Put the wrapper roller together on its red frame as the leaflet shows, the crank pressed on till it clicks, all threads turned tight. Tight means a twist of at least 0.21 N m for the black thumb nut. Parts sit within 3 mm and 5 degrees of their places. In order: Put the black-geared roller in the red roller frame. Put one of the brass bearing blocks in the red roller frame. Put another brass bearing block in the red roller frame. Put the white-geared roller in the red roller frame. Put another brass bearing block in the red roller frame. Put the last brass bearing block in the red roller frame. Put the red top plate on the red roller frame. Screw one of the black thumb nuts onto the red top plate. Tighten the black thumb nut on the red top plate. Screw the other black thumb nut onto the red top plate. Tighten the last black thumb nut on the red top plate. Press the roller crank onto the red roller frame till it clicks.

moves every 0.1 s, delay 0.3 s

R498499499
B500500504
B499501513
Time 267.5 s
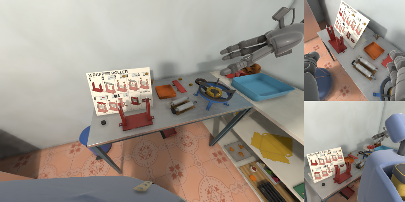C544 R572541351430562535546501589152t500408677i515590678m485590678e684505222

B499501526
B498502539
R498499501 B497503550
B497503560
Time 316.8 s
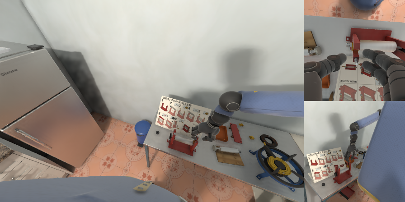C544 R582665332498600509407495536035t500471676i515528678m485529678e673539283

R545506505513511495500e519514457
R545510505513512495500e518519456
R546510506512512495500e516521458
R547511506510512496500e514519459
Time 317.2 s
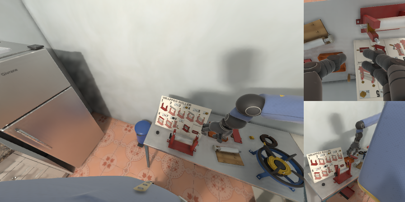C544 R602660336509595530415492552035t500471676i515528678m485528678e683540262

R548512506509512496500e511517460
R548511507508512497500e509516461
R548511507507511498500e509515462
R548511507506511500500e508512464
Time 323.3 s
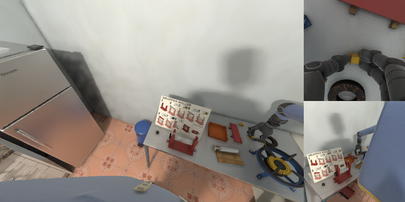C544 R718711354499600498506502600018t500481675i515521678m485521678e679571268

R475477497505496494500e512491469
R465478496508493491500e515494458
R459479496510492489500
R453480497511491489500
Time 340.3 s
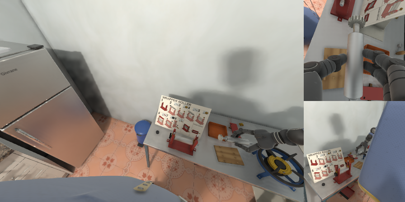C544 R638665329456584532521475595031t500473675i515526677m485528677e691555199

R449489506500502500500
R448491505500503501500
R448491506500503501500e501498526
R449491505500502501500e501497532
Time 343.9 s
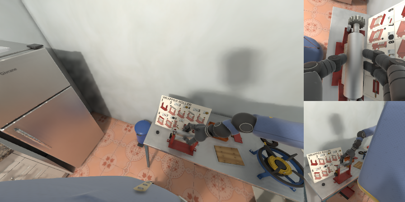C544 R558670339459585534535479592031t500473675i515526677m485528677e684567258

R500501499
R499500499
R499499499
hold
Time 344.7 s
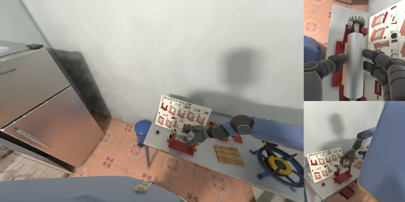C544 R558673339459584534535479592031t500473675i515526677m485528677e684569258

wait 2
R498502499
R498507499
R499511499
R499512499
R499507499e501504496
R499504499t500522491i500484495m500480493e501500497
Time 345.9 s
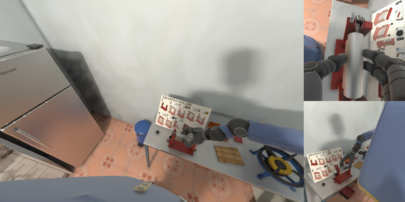C544 R558680339459584535535479592031t500473675i515526677m485528677e683573259

Rt500496500i500504500m500503500
Rt500492500i500507500m500506500
Rt500493501i500507500m500505500
Ri500505500m500503500
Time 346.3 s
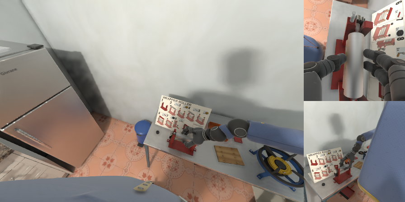C544 R558680339459584534535480592037t500471675i515529677m485531678e683573259

hold
Rt500499500
Rt500499500
hold
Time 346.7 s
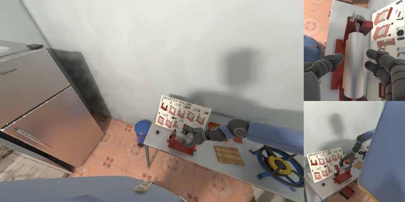C544 R558680339459584534534480592051t500463676i515537677m485536678e683573259

hold
R498492498
R497485497
R497477495
R497469494t500504500i500497500m500496500
R497460496501501499500i500496500e505477495
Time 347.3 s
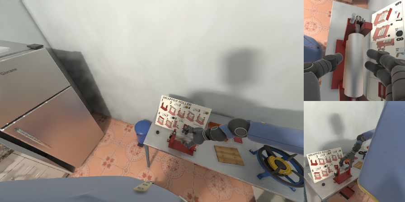C544 R558677339459584534535480592052t500462676i515537677m485536678e684572258

R497454498503501499500t500504500m500496500e503472495
R498450500504502498500t500504500i500496500m500496500e505471494
R499449504505503498500t500504500i500496500m500496500e503470495
R501454515506503498500t500504500m500496500
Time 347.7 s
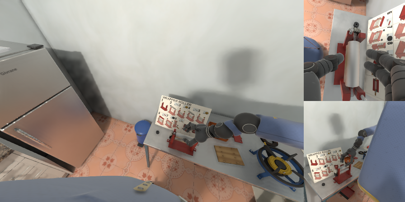C544 R557663337460584536535478591046t500466676i515534677m485533678e685566257

R503461528505503497500t500499500i500501500m500501500
R505471539505504498500t500506498i500496499m500495499
R506482547505504498500t500501500i500498500m500499500e494489516
R507487549504504498500t500507498i500495499m500495499
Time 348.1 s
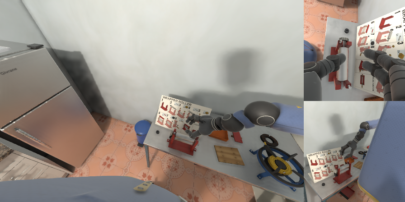C544 R558642342464582545538469587037t500470676i515530677m485529678e685552258

R507486549504504498500t500514496i500489498m500489497
R507486549504504498500t500501500i500500501m500499500
R507487548503504498500t500494502m500504501e490492521
R507487549502505498500
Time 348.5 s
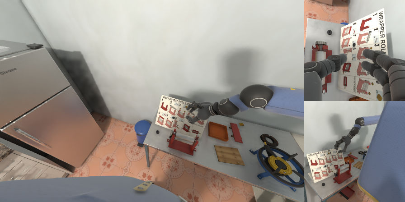C544 R563634365469580552543463582026t500476674i515526677m485525677e681545268

R507487549501505498500
R506488549500504498500e486494525
R507487549500504498500e485492525
R507486549499505498500e484490525
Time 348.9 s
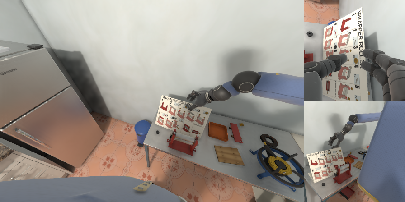C544 R566630385474579555546460579033t500471676i515527678m485527677e677543276

R507487549498505499500e480491529
R506487549497505499500e478491530
R507488549496505498500e476492531
R507498547495505498500e473496533
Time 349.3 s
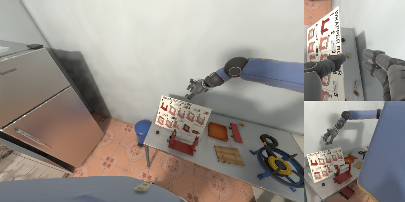C544 R570624410480581555551461577035t500471676i515528678m485528678e667538291

R505511542495505498500e473502532
R503530527494505498500e477511527
R501544512493505498500e481520523
R499551502492505498500e483523520
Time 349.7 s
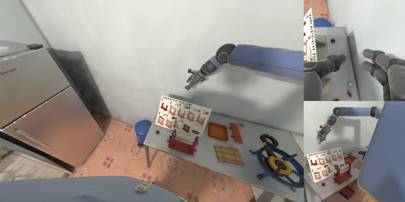C544 R574623428484585550555466576035t500471676i515528678m485528678e659534302

R498551500492505498500e482534521
R497550500491504498500
R498552500489504499500
R498551501489505498500e473547522
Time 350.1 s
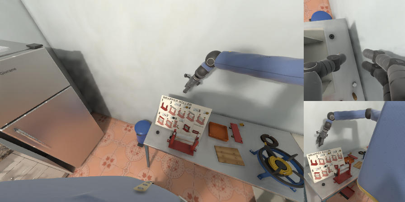C544 R575642433489591541560473576035t500471676i515528678m485528678e649540313

R497551500489505498500
R498552499488504498500
R498550501488504497500
R497551501487504497500e450524529
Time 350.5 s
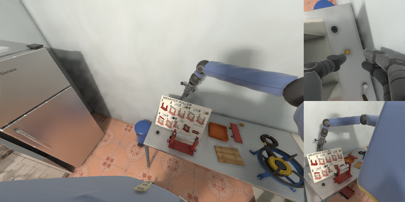C544 R575669433493597524565486575035t500471676i515528678m485528678e637562324

R498549500487504497500e446519528
R498538501491503498500e455518521
R499526500494502498500
R500513498
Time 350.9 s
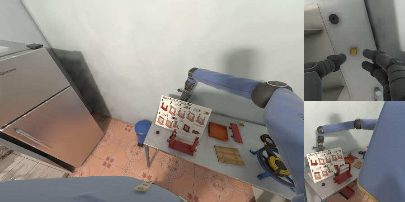C544 R574689433497600507568498573035t500471676i515528678m485528678e623570332

hold
R499498499
hold
hold
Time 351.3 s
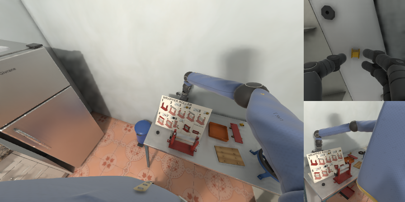C544 R575699433498600499570502571035t500471676i515528678m485528678e610576337

hold
R500504499
R501509499
R501512498
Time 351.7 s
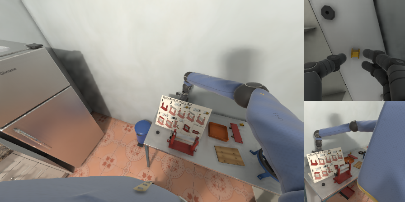C544 R575699433499600499570502571035t500471676i515528678m485528678e610576338

R501514498
R500515499
R499514499t500502500i500498500m500497500
R499510499t500506499i500495499m500496500
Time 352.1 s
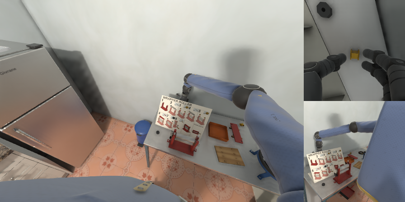C544 R576704433499600499570502571035t500471676i515528678m485528678e609578338

R499506499t500502500i500498500m500498500
R500502499t500507498i500494499m500495499
Rt500499501i500501501m500500501
hold
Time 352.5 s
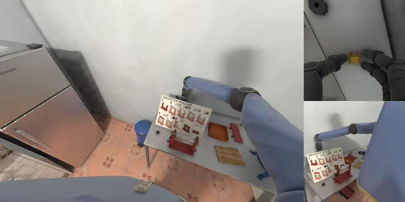C544 R576710433499600499570502571028t500474676i515525678m485525678e607583337

Rt500501502i500498501m500498501
Rt500504500i500495500m500495500
Rt500505500m500494500
Rt500506500i500494500m500494500
Rt500507498i500495498m500496498
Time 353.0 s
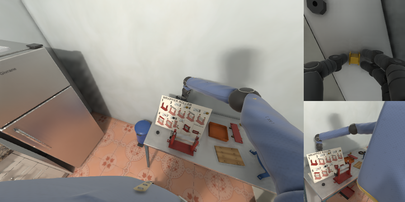C544 R576711433499600499570502571028t500474677i515525678m485525678e607583337

Rt500519492i500486494m500487494
Rt500529485i500478490m500478490
Rt500527486i500479491m500479491
Rt500528486i500477490m500477491
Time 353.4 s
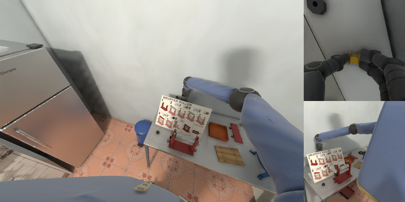C544 R576711433499600499570502571021t500478677i515521679m485521679e607583337

Rt500529485i500475489m500476490
Rm500475489
hold
hold
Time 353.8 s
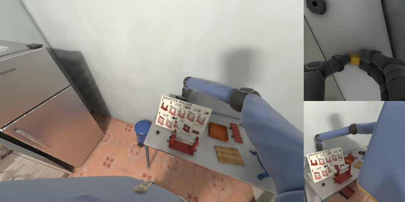C544 R576711433499600499570502571017t500480676i515520678m485520678e607583337

R499487499
R498473499e502485503
R499457499e507475503
R498448498e508472503
R499444499e507471502
R499443499e505471502
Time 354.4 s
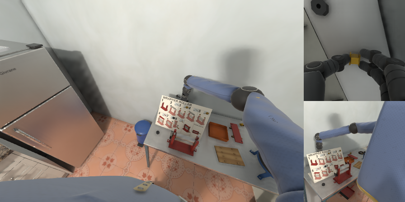C544 R576705433499600499570501571017t500480676i515520678m485520678e609580337

R498443500e501463504
R498444500e499457504
R498443499e497451502
R499444498e496455501
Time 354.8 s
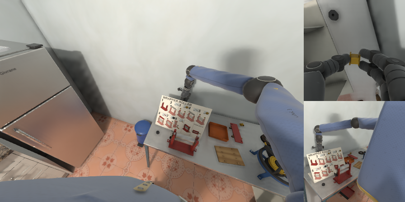C544 R576682433499600500570501571017t500480676i515520678m485520678e615566336

R497443496499498500500e496456499
R495447490499495500500e498457496
R491451480500484500500e505457491
R486461468500473501500e508452486
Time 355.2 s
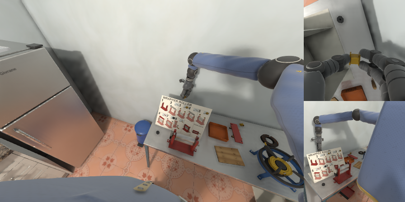C544 R576658433499600500570501571017t500480676i515520678m485520678e617544336

R483476457500468501500e514462483
R480492451500467501500e517478484
R479506449499468501500e517490486
R479512450499468501500e515495488
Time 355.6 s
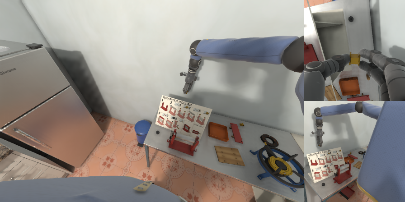C544 R572637422499600500547501588017t500480676i515520678m485520678e623519328

R479515451499467502500e514499490
R479514451500467502500e516506491
R479514450500468501500e515509492
R479515450500468501500e510506494
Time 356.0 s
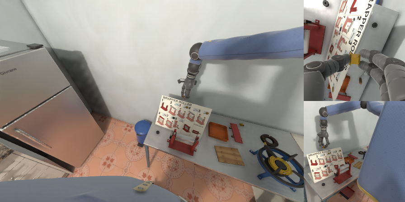C544 R564639403498600499506501600017t500480676i515520678m485520678e629515324

R479514451500468502500e508504495
R479514452500468502500e505502497
R479516452500468501500e503503499
R480517452501468501500e500505501
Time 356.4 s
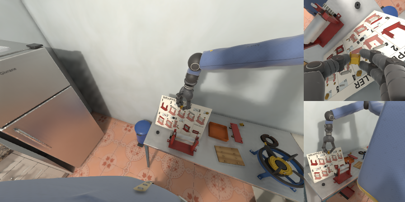C544 R554646379497600499452499588017t500480676i515520678m485520678e635516319

R480519452501468501500e499508503
R482522456500470501500e499511505
R486523469500481501500e499516506
R492520483e500517505
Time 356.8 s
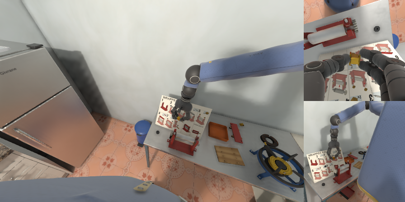C544 R546654358496600499416497554017t500480676i515520678m485520678e635517320

R496512492i500474488
hold
hold
R498498499
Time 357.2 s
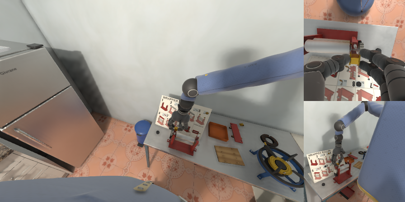C544 R542663347496600499406496533017t500480676i515520678m485520678e634522322

R498499499
R498501499500499500500
R498503499
R498504499
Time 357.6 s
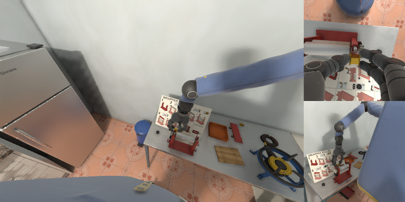C544 R541664346496600498406496534017t500480676i515520678m485520678e634522322

R498503499
R498503500
R499503500
R499504499
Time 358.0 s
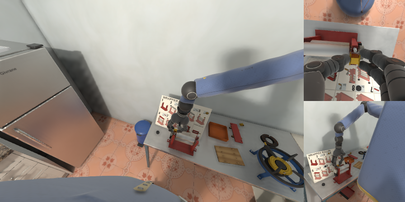C544 R541666346495600498406496533017t500480676i515520678m485520678e634524323

R499504499
R498503499
R498503499
R498504499
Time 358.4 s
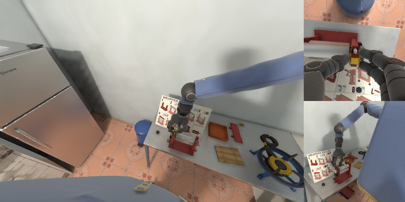C544 R541668346495600498406496533017t500480676i515520678m485520678e634526324

R499504499
R499504499500500501500
R498503499
R499501499
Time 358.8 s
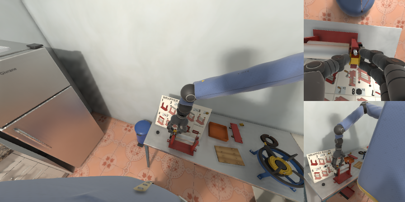C544 R541670346495600498406496533017t500480676i515520678m485520678e634527324

hold
hold
R498499499
hold
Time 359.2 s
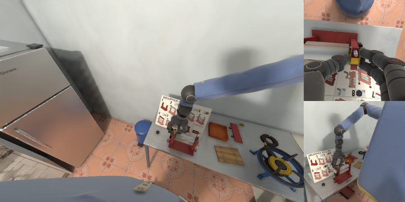C544 R541671346494600498406495533017t500480676i515520678m485520677e634529324

R498499500
Rt500522490i500480492m500481493
Rt500508497i500493498m500493498
Rt500499500i500501500m500501500
Rt500498500i500502500m500502500
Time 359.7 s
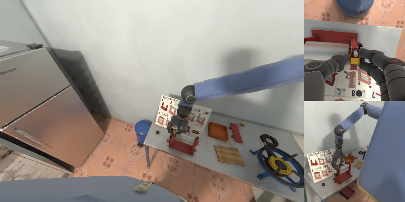C544 R541672346495600498406495533018t500480676i515520678m485520678e634529324

R498499499t500497500i500503500m500503500
Rt500497500i500504500m500504500
Rt500495500i500505500m500505500
Rt500494500m500503500
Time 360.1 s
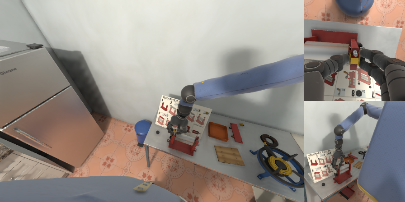C544 R541671346495600498406495533022t500477676i515522678m485522678e634529324

Rt500494501i500502500m500502500
Rt500495501
hold
hold
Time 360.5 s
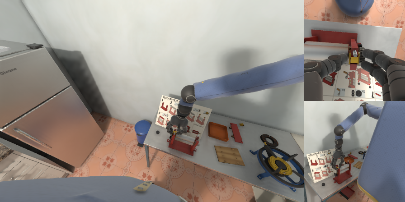C544 R541671346495600498406495533032t500472676i515527678m485526678e634529324

R499494500e501494498
R499488500
R498479499t500501500
R498474498t500502500
R498481499
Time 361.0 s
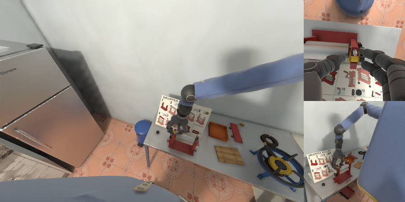C544 R541670346495600498406495533035t500469677i515527678m485527678e634528324

R499493500t500502500
hold
hold
hold
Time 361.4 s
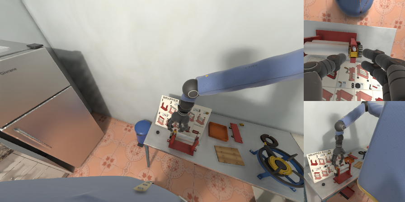C544 R541662346494600499406495533034t500471677i515527678m485527678e635522322

R498499499
R498503499t500502500i500498500m500499500
R497510499t500506498i500495499m500496499
R497516499t500503499i500497499m500498499
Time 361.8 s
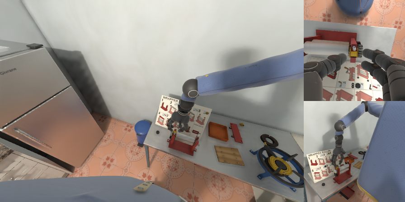C544 R541662346494600498406495533033t500472677i515527678m485527678e635522322

R498517499t500509497i500493498m500493498e497512506
R499513500t500501500i500499500m500499500e498508504
R498507499t500508498i500494499m500494499e499507502
R499503498t500496502i500502501m500501501e502506499
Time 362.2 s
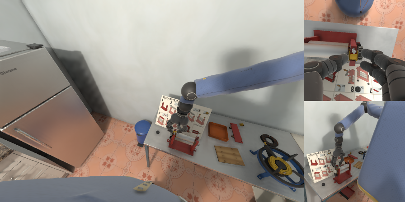C544 R540669346495600498406496533025t500476675i515523677m485524677e634527324

R499499499t500503500i500497500m500497500e501502499
Rt500495502i500503501m500503501e501502499
Rm500502501
Rt500498501i500501501m500502501
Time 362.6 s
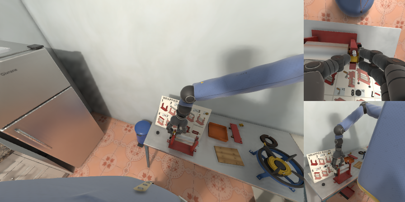C544 R541672346495600498406496533019t500479675i515520677m485521677e634529324

Rt500508498i500494499m500494499
Rt500503500i500497500m500497500
Rt500507497i500494498m500494498
Rt500504499i500497499m500497499
